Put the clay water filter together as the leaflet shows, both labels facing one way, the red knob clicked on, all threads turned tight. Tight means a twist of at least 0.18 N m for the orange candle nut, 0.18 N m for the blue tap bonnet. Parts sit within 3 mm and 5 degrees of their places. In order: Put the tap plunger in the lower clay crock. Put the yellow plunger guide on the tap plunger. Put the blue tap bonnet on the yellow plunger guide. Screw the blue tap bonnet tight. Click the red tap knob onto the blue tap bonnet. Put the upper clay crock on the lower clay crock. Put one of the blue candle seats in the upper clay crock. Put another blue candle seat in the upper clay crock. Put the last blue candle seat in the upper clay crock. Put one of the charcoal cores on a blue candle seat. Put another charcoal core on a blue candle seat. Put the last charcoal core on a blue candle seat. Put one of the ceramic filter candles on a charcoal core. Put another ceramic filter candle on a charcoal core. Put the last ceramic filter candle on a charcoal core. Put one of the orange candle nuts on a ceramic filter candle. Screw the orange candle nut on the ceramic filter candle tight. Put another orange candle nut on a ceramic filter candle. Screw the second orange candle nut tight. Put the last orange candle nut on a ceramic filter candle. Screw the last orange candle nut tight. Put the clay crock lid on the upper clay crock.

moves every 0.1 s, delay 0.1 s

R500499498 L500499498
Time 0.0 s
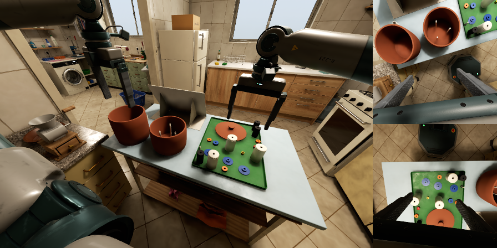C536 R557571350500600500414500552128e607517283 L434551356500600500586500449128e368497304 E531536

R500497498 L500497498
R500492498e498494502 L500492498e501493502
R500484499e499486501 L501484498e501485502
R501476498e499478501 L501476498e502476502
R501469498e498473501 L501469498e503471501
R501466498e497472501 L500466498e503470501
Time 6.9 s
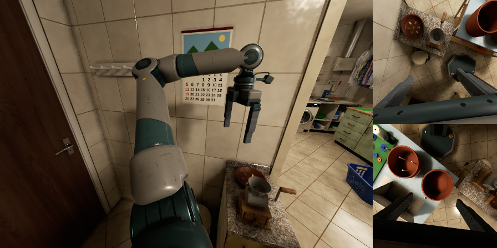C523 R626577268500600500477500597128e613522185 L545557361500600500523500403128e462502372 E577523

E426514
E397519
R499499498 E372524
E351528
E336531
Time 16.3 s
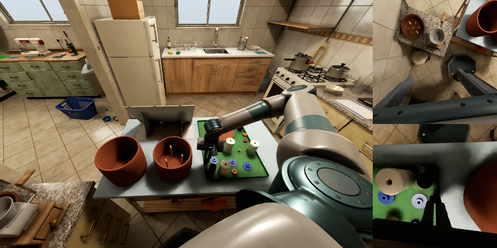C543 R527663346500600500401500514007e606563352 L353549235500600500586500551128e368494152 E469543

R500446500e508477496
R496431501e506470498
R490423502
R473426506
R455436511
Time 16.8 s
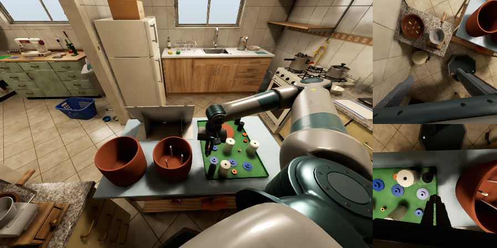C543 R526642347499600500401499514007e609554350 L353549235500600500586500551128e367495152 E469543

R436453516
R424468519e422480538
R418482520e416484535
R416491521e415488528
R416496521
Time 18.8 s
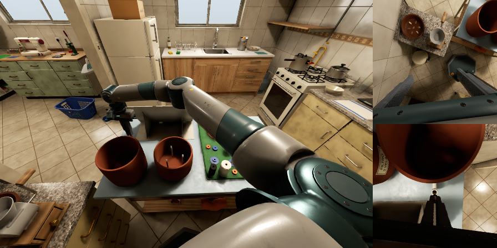C543 R413641377501600499401501514007e494559356 L354549235500600500586500551128e369494152 E469543

hold
hold
R502500499
hold
hold
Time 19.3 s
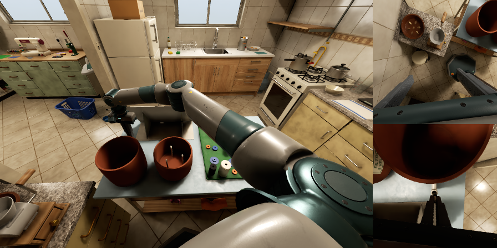C543 R412644377500600500401500514007e494561356 L354549235500600500586500551128e369495152 E469543

R503500495
R503500491
R502502491
R502504495
hold
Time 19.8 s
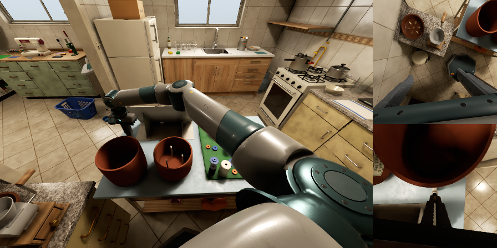C543 R413645375500600500401500514007e495561357 L354549235500600500586500551128e369494152 E469543

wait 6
R502499499
hold
hold
hold
hold
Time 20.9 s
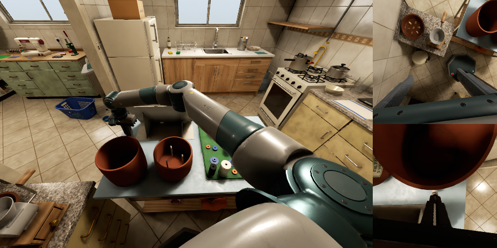C543 R413646375500600500401500514007e495561357 L354549235500600500586500551128e369495152 E469543

R502499500
R502500500
R502502500
R502504500
R502505500
R502506499
R502507499
R502507499
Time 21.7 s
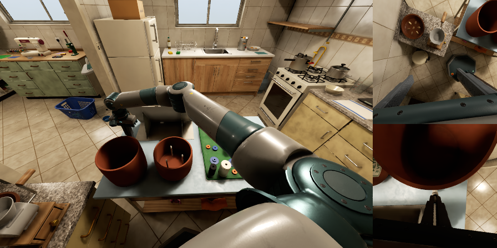C543 R413648375500600500401500514007e495563357 L354549235500600500586500551128e369494152 E469543

R502507499
R502507499
R502507499
R502506500
hold
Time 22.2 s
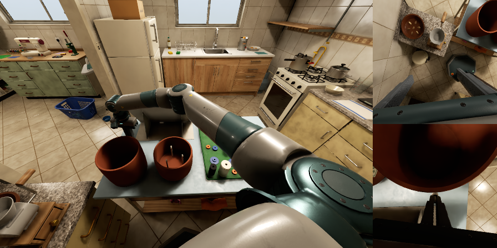C543 R413651375500600500401500514007e495565356 L354549235500600500586500551128e369494152 E469543

hold
hold
R502499499500500500521
hold
hold
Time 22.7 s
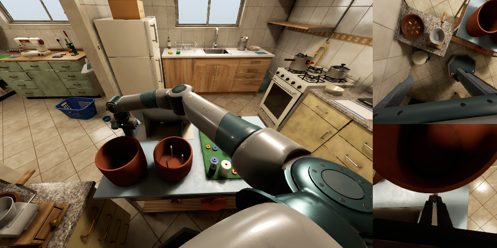C543 R413652375500600500401500514026e495565356 L354549235500600500586500551128e369495152 E469543

R501491500
R501480500
R501460500
R502442499
R504428499
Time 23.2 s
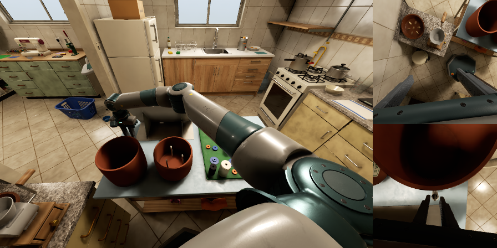C543 R413647375500600500401500514028e495562357 L354549235500600500586500551128e369494152 E469543

R509420499
R527433498
R551456497
R573482497
R585498497e580491525
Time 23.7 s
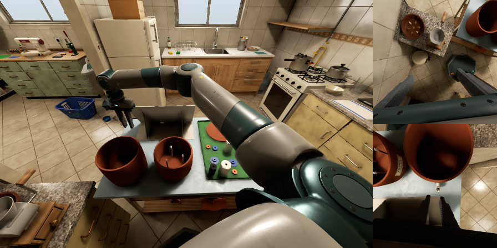C543 R420620375500600500401500514028e505546362 L354549235500600500586500551128e369495152 E469543

R588506496e583496520
R589510495
R588511494
R588511494
R588511495
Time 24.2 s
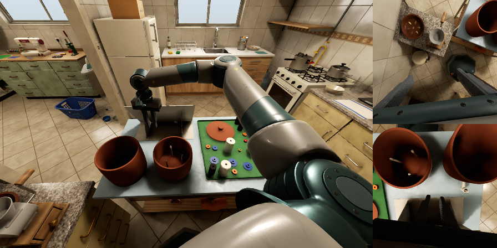C543 R454620373499600501401499514028e539543370 L353548235500600500586500551128e368494152 E469543

R589512495
R589512496
R589512495e581506482
R589511495e581506476
R588511495e581507470
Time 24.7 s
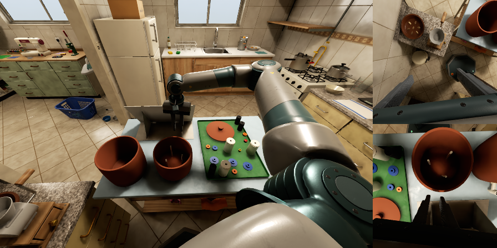C543 R489625372499600500401499514028e574546367 L353548235500600500586500551128e368494152 E469543

R588511495e579509464
R587511495e575507459
R586510495
R586510495
R586510495
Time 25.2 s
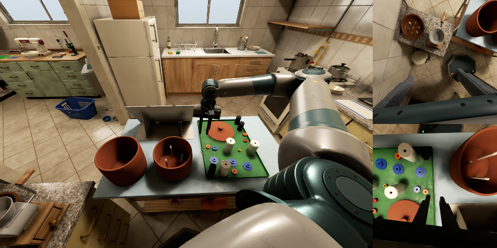C543 R525630370499600500401499514028e608549351 L353548235500600500586500551128e368494152 E469543

R587510495
R586510495
R586510495
R583515496
R578524496
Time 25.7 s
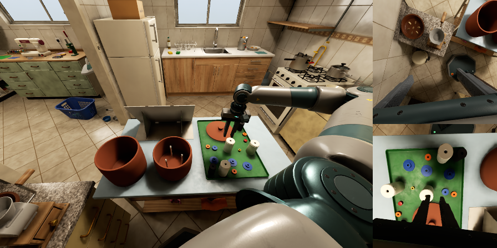C543 R561634368499600499401499514028e633553326 L353548235500600500586500551128e367494152 E469543

R561539496
R538554497
R518557498
R506549499
R501531499
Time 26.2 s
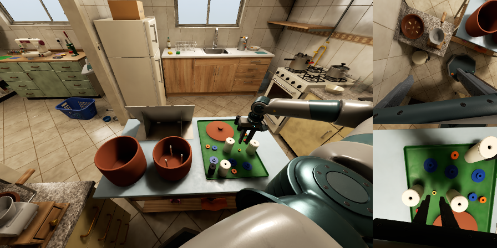C543 R583651368500600499401500514028e641554313 L353548235500600500586500551128e367494153 E469543

R500515499
hold
hold
hold
hold
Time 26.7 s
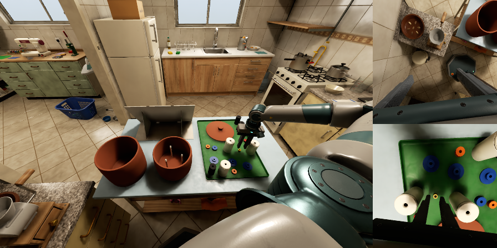C543 R584659367500600499401500514028e640555315 L353548235500600500586500551128e367494152 E469543

hold
hold
R499499500
hold
R498499500
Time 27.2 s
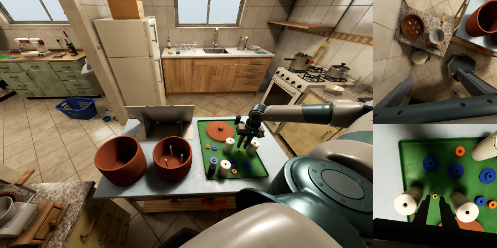C543 R584659367500600499401500514028e640555315 L353548235500600500586500551128e367494152 E469543

hold
hold
hold
R501501498
R501507498
R501514498
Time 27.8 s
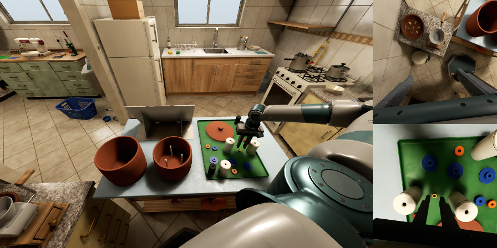C543 R583659368500600499401500514028e639555316 L353548235500600500586500551128e367494152 E469543

R500518499
R501517499
R501514499
R500511498
R500507498
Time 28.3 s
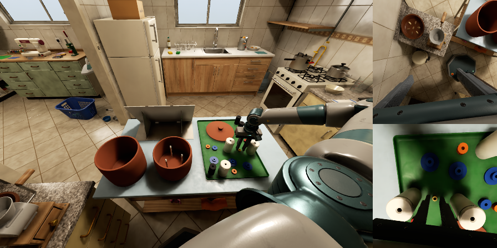C543 R584666367500600499401500514028e638555318 L353548235500600500586500551128e367494152 E469543

hold
hold
hold
R500499499501500500472
hold
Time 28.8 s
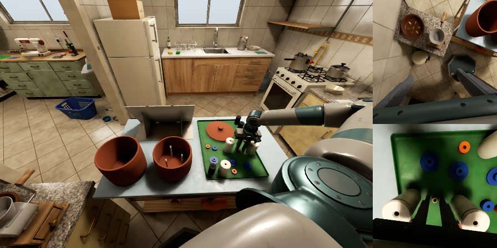C543 R583668367500600499401500514028e638556319 L353548235500600500586500551128e367494152 E469543

hold
hold
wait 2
R500497499
R500490499
R500478500
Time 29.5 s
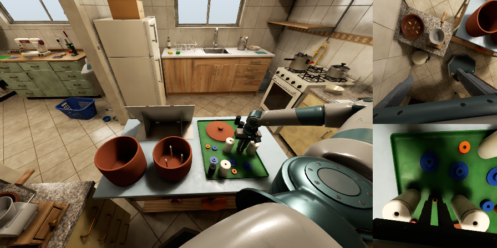C543 R583667367500600500401500514014e638556319 L353548235500600500586500551128e367494152 E469543

R500460500
R500444499e511499479 Le499500501
R496429499
R488423499
R466435500499500500500
